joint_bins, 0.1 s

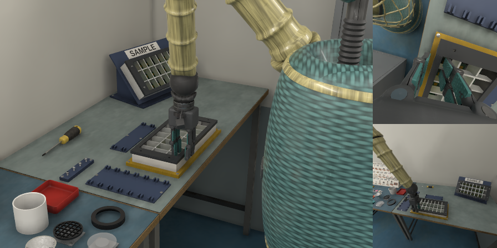R joints 143 -9 -24 141 72 -23 17, 456 -344 61, 0 0 -100, 98 -22 0, 32. Torso joints 593. Base. Camera 185 1008 790, 17 -89 -42, -98 -20 2

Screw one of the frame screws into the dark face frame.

131 124 126 126 116 123 140 72 129 128 128 128
